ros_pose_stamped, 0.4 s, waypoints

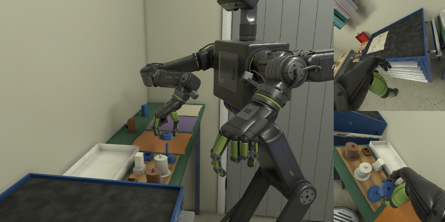R 345 -12 117, 0 0 -100, 100 -1 0, 41, tips 15 17 124, 24 73 125, 7 73 125, -10 43 56, -22 42 51. L 331 529 237, 1 0 -100, -99 -17 -1, 64, tips 15 -7 125, 24 -86 125, 6 -86 125, -10 -40 66, -22 -39 60. Base. Camera 620 1065 532, -24 -93 -28, -97 26 -2
right_pose: {position: {x: 0.3454, y: -0.0119, z: 0.1173}, orientation: {x: -0.709, y: -0.705, z: 0.000, w: 0.003}}
right_gripper: {position: 0.0409}
right_thumb: {thumb_x: 0.0150, thumb_y: 0.0171, thumb_z: 0.1242}
right_index: {index_x: 0.0236, index_y: 0.0731, index_z: 0.1255}
right_middle: {middle_x: 0.0066, middle_y: 0.0730, middle_z: 0.1253}
right_ring: {ring_x: -0.0098, ring_y: 0.0425, ring_z: 0.0560}
right_little: {little_x: -0.0219, little_y: 0.0416, little_z: 0.0508}
left_pose: {position: {x: 0.3314, y: 0.5290, z: 0.2371}, orientation: {x: -0.764, y: 0.645, z: -0.002, w: 0.003}}
left_gripper: {position: 0.0642}
left_thumb: {thumb_x: 0.0148, thumb_y: -0.0068, thumb_z: 0.1246}
left_index: {index_x: 0.0238, index_y: -0.0861, index_z: 0.1254}
left_middle: {middle_x: 0.0060, middle_y: -0.0859, middle_z: 0.1250}
left_ring: {ring_x: -0.0102, ring_y: -0.0400, ring_z: 0.0658}
left_little: {little_x: -0.0215, little_y: -0.0387, little_z: 0.0597}
base: {forward: 0.0000, left: 0.0000, turn_left: 0.000}

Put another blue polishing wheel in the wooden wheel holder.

right_pose: {position: {x: 0.3453, y: -0.0116, z: 0.1118}, orientation: {x: -0.709, y: -0.705, z: 0.000, w: 0.003}}
right_gripper: {position: 0.0261}
right_thumb: {thumb_x: 0.0160, thumb_y: 0.0303, thumb_z: 0.1224}
right_index: {index_x: 0.0227, index_y: 0.0665, index_z: 0.1244}
right_middle: {middle_x: 0.0065, middle_y: 0.0654, middle_z: 0.1232}
right_ring: {ring_x: -0.0099, ring_y: 0.0427, ring_z: 0.0558}
right_little: {little_x: -0.0211, little_y: 0.0408, little_z: 0.0514}
left_pose: {position: {x: 0.3313, y: 0.5287, z: 0.2372}, orientation: {x: -0.764, y: 0.645, z: -0.002, w: 0.003}}
left_thumb: {thumb_x: 0.0148, thumb_y: -0.0069, thumb_z: 0.1246}
left_index: {index_x: 0.0238, index_y: -0.0862, index_z: 0.1254}
left_middle: {middle_x: 0.0059, middle_y: -0.0860, middle_z: 0.1250}
left_ring: {ring_x: -0.0103, ring_y: -0.0400, ring_z: 0.0655}
left_little: {little_x: -0.0212, little_y: -0.0388, little_z: 0.0597}
base: {forward: -0.0002, left: -0.0005, turn_left: 0.000}
